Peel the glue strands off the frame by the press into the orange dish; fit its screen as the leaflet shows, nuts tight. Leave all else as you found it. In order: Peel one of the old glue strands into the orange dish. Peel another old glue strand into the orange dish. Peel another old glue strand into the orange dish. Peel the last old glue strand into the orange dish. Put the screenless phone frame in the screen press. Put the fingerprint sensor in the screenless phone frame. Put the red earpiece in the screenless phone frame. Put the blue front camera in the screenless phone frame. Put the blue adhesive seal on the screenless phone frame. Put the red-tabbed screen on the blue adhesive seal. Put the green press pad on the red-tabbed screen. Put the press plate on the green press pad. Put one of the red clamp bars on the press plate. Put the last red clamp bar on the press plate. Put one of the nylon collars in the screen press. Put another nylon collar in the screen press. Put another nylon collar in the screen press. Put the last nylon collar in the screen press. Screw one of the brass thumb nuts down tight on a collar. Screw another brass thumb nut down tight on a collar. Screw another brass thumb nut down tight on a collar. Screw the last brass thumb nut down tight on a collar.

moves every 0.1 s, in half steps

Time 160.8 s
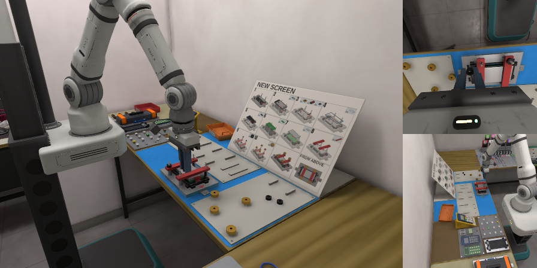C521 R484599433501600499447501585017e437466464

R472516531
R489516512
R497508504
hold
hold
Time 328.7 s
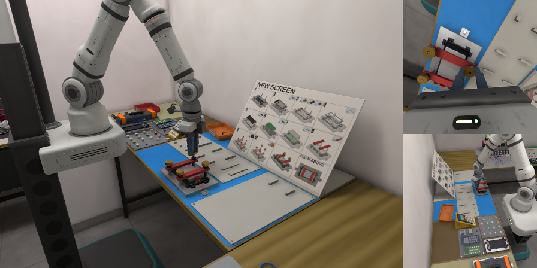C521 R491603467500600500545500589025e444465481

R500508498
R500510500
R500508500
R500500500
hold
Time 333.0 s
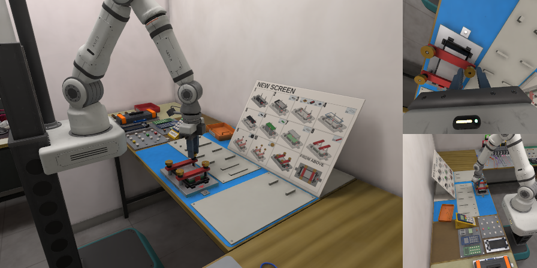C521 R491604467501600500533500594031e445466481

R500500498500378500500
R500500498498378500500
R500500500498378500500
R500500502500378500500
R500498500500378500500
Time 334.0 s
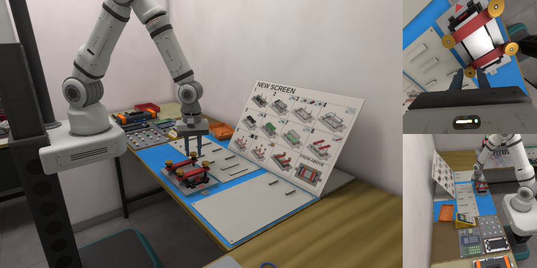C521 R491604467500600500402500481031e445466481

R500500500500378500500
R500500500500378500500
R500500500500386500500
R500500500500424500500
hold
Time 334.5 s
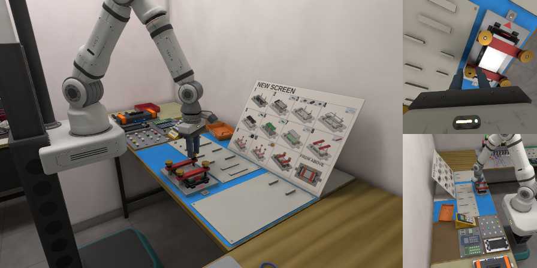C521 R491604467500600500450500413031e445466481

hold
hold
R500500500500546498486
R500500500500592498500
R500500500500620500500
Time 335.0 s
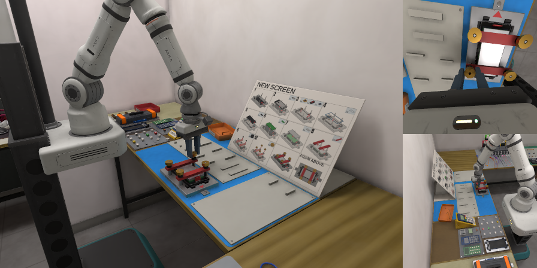C521 R491604467501600500421501439026e445466481

R500498500500622502500
R500498502500622500500
R500500500500622500491
R500500500500622500500
R500500500500622500500
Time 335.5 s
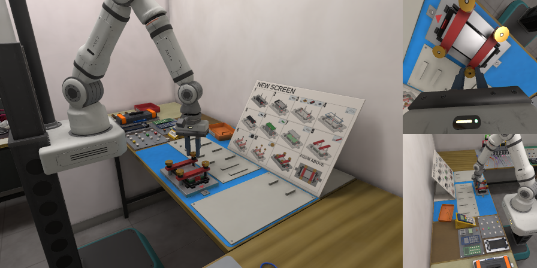C521 R491604467501600500408501538024e445466481

R500500500500622500500
R502500500500622500500
R502500500500622500500
R502500500500622500500
R502500500500622500500
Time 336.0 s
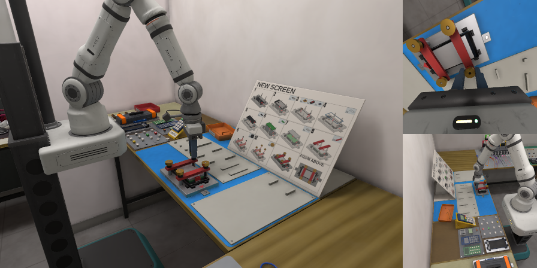C521 R490605467500600500487500599024e445466481

R502500500500622500500
R502500500500622500500
R502500498500622500500
R502500498500622498500
R502500498500622498500
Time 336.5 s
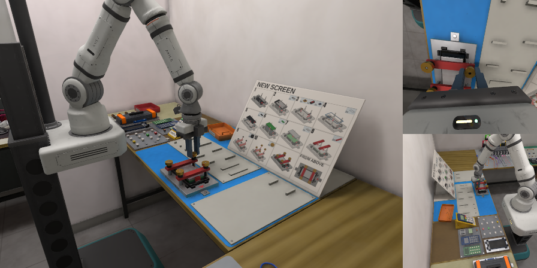C521 R491605468500600500579500561024e445466481

R502500498500622500500
R500500498500622500500
R500500498500622498500
R500500498500622500500
R500500498500622500500
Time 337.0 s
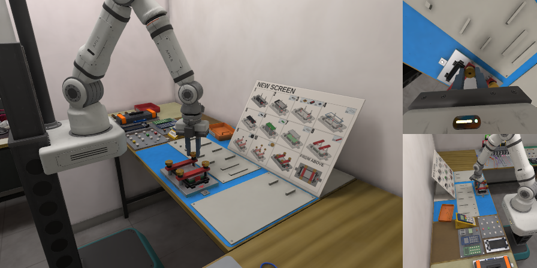C521 R491605468500600500593500462024e445466481

R500500498500622500500
R500500498500622500500
R500500498500622500500
R500500498500622500500
R500500498498614500510
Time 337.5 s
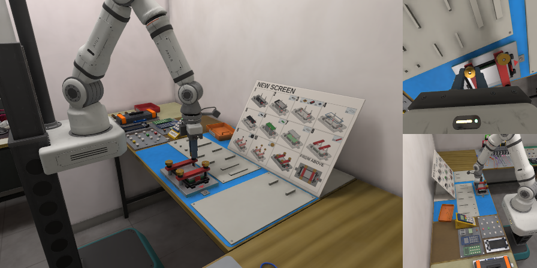C521 R491605467500600500514500401024e445466481

R500500500500576500507
R500500500500532500500
hold
hold
hold
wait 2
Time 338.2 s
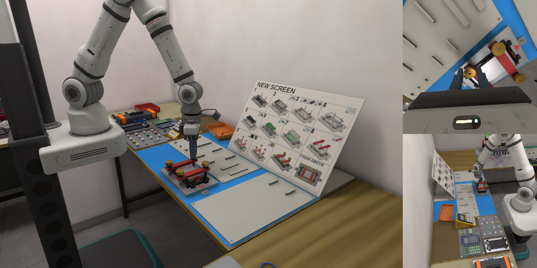C521 R491605467500600500491500400031e445466481

R500500500500454500500
R500500500500408500500
R500500500500380500500
R500500500500378500500
R498500500500378500500
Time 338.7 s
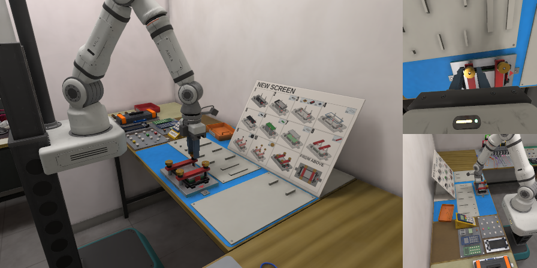C521 R491605467500600500558500419031e445466481

R498498500500378500500
R500498500500378500500
R500500500500378500500
R500500500500378500500
R500500500500378500500
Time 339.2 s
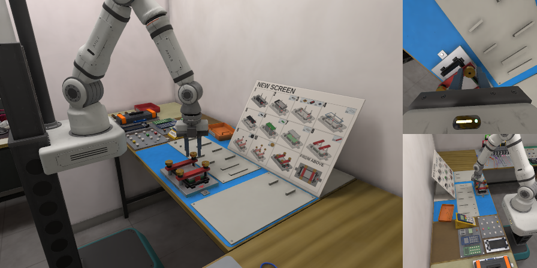C521 R491605467501600500600499509031e445466481

R500500500500378500500
R500500500500378500500
R500500500500378500500
R500498500500378500500
R500500500500378500500
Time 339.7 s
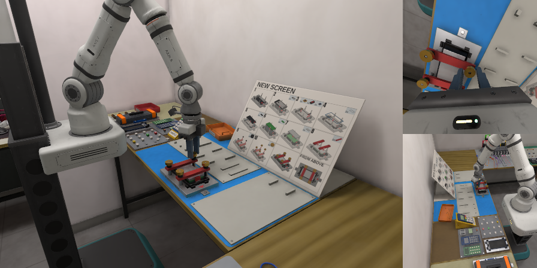C521 R491605467501600500542500591031e445466481

R500500500500378500500
R500500500500378500500
R500500500500378500500
R500500500498378500500
R500500500498378500500
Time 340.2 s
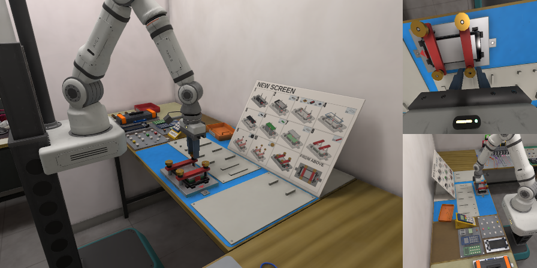C521 R491605467501600500442500582031e445466481

R500498500500378500500
R500498500500378500500
R500500500500378500500
R500500500500378500500
R500500500500378500500
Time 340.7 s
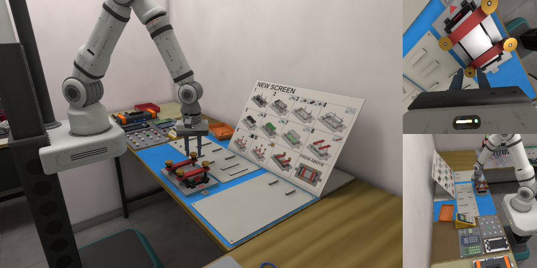C521 R491605467500600500400500491031e445466481

R500500500500378500500
R498500500500378500500
R500500500500386500500
R500500500500426500500
R500500500500468500500
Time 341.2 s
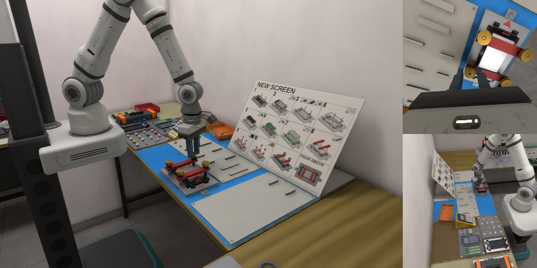C521 R491605467500600500449500414031e445466481

hold
hold
hold
R500500500500548500486
R500500500500594500500
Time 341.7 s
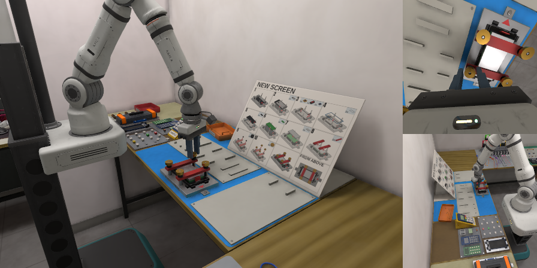C521 R491605467500600500435500424030e445466481

R500500500500620500500
R500498500500620500500
R500500500500622500500
R500500500500622500500
R500500500500622500492
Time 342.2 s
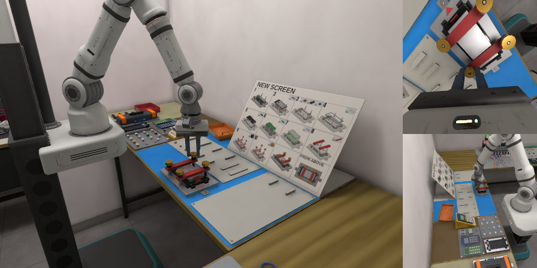C521 R491605467500600500402500517024e445466481

R500500500500622500500
R500500500500622500500
R502500500500622500500
R502500500500622500500
R502500500500622500500
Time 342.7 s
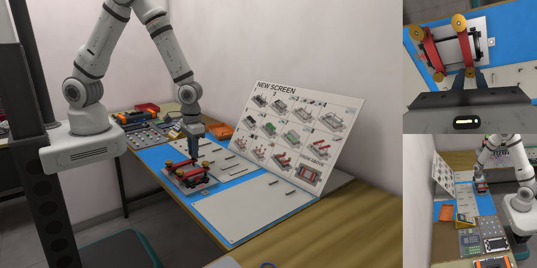C521 R491605467500600500466500594024e445466481

R502500500500622500500
R502500500500622500500
R502500500500622500500
R502500498500622500500
R502500498500622500500
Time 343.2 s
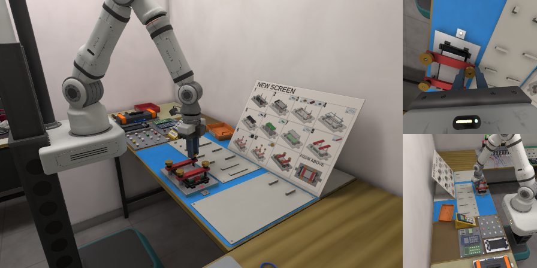C521 R491605467500600500564500577024e445466481

R502500498500622500500
R502500498500622500500
R500500498500622500500
R500500498500622500500
R500500498500622500500
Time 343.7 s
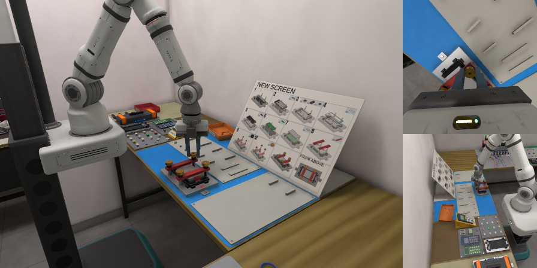C521 R491605468501600500599499483024e445466481

R500500498500622500500
R500500498500622500500
R500500498500624500500
R500500498500622500500
R500500498500622500500
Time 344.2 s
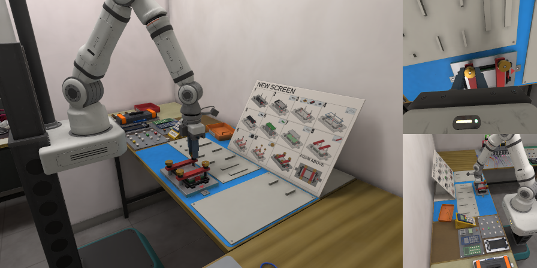C521 R491605467500600500534500406024e445466481

R500500500500614500510
R500500500500576500507
R500500500500532500500
hold
hold
hold
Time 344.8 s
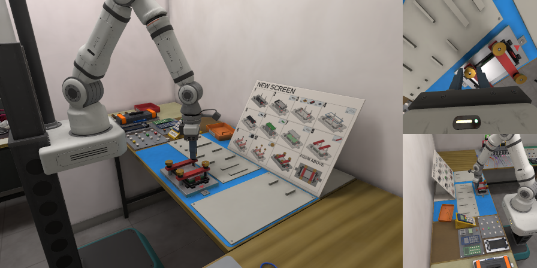C521 R491605467500600500491500400031e445466481

R500500500500454500500
R500500500500408500500
R500500500500380500500
R500498500500378500500
R500498500500378500500
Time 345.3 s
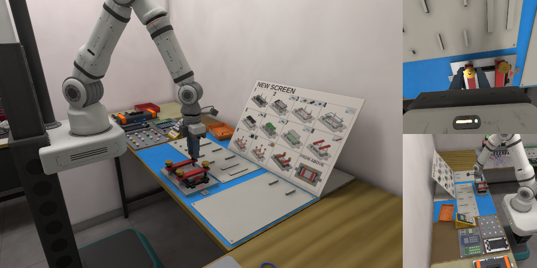C521 R491605467501600500558499418031e445466481

R500498500500378500500
R498500500500378500500
R500500500500378500500
R500500500500378500500
R500500500500378500500
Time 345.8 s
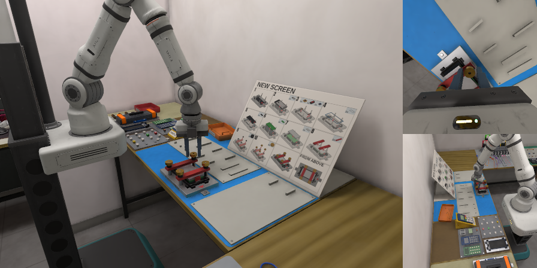C521 R491605467501600500600499509031e445466481

R500500500500378500500
R500498500500378500500
R500498500500378500500
R500500500500378500500
R500500500500378500500
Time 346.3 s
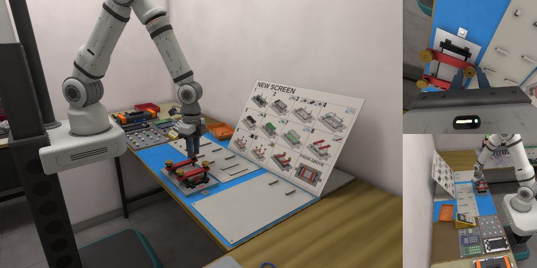C521 R491605467501600500542499591031e445466481

R500500500498378500500
R500498500498378500500
R500500500500378500500
R500500500500378502500
R500500498500378500500
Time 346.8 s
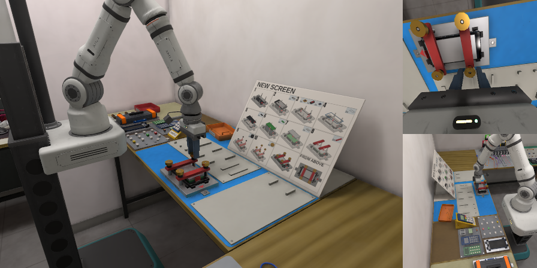C521 R491605467500600500442500582031e445466481

R500498500500378500500
R498498500500378500500
R500500500500378500500
R500500500500378500500
R500500500500378500500
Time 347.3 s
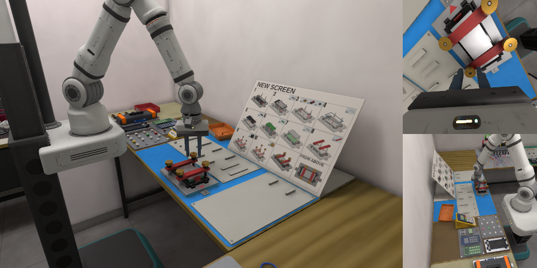C521 R491605467500600500400500491031e445466481

R500500500500378500500
R500500500500378500500
R500500500500386500500
R500498500500424498500
hold
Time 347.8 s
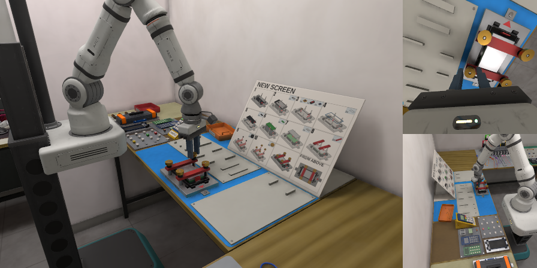C521 R491605467500600500449500414031e445466481

hold
hold
R500500500500546500486
R498500500500592500500
R498500500500620500500
